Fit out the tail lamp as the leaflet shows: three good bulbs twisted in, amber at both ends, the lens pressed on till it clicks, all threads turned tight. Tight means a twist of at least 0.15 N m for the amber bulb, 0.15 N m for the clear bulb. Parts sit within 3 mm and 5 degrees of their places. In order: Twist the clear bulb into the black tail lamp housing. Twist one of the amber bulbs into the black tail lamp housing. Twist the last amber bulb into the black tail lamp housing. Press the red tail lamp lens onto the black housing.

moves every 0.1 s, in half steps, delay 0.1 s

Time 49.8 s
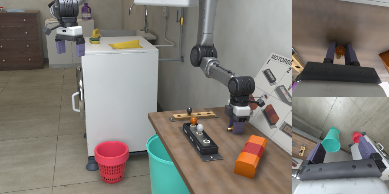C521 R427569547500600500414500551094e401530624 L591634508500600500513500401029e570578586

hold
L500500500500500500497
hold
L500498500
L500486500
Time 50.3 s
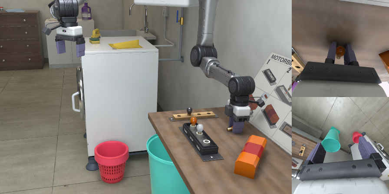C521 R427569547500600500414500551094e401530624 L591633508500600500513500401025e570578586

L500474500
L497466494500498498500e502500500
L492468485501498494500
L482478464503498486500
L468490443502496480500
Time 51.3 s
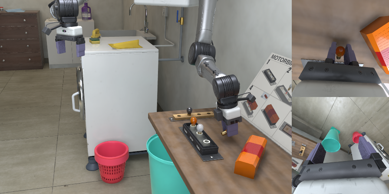C521 R427569547500600500414500551094e401530624 L578626484526596505519500402025e563570562

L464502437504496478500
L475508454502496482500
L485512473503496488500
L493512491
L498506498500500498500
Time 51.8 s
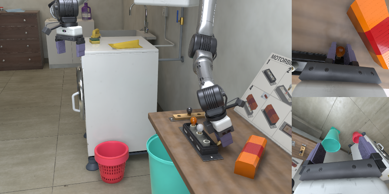C521 R427569547500600500414500551094e401530624 L572628474539592509523500403025e560559546

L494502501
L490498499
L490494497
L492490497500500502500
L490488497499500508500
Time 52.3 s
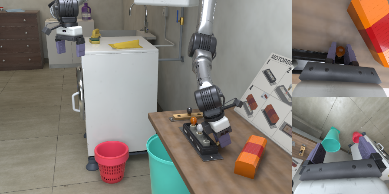C521 R427569547500600500414500551094e401530624 L570627473539592509522500403025e559559546

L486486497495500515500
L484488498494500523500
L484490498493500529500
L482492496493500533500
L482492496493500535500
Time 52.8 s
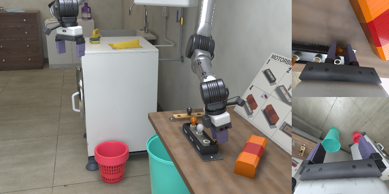C521 R427569547500600500414500551094e401530624 L566624472519598504522500403025e558562550

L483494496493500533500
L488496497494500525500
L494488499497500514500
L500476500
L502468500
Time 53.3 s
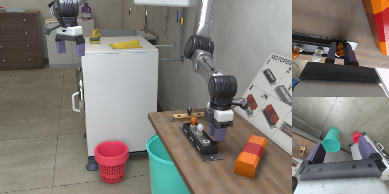C521 R427569547500600500414500551094e401530624 L564620472500600500522500402025e557563552

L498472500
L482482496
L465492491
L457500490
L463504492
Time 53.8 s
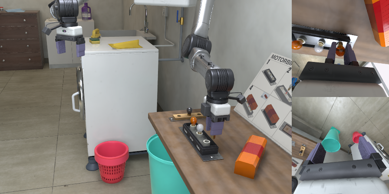C521 R427569547500600500414500551094e401530624 L557617470500600501522501402025e554562552

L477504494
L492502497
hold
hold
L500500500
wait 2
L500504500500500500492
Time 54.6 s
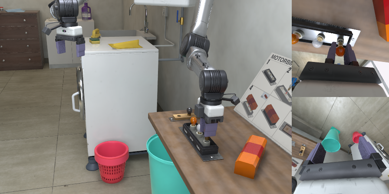C521 R427569547500600500414500551094e401530624 L555617470500600501522501403025e553561551

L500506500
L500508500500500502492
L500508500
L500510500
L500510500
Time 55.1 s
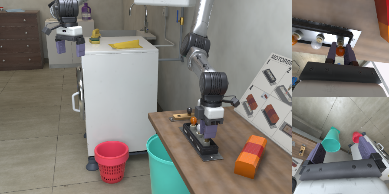C521 R427569547500600500414500551094e401530624 L555620470499600501522501402024e553560550

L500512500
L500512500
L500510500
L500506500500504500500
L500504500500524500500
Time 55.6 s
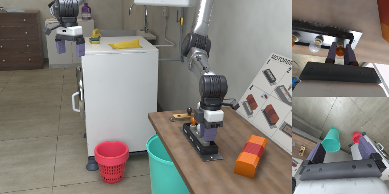C521 R427569547500600500414500551094e401530624 L555622470499600501521501402024e554560550

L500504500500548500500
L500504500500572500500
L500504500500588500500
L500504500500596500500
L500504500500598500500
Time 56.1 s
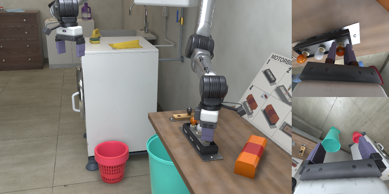C521 R427569547500600500414500551094e401530624 L555622470500600501457501410024e559562550

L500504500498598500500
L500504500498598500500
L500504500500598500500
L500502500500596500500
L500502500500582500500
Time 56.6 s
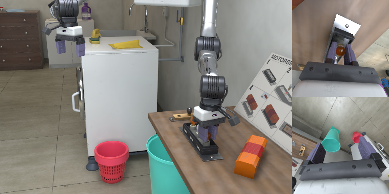C521 R427569547500600500414500551094e401530624 L555622470500600500402500483024e567563549

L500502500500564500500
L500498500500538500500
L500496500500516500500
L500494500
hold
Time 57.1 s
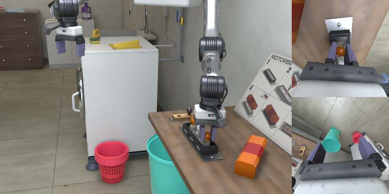C521 R427569547500600500414500551094e401530624 L555622470500600500400500505024e570563549

hold
L500494500500502500540
L500494500500502500540
L500494500500502500540
L500494500500502500540
L500494500500502500540
L500500500500500500540
L500502500500500500533
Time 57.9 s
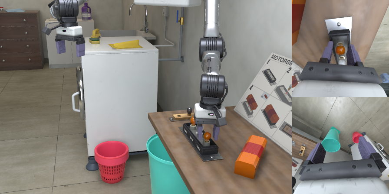C521 R427569547500600500414500551094e401530624 L555621470500600500400500505054e570563549

hold
hold
hold
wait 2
L500492500
L500478500
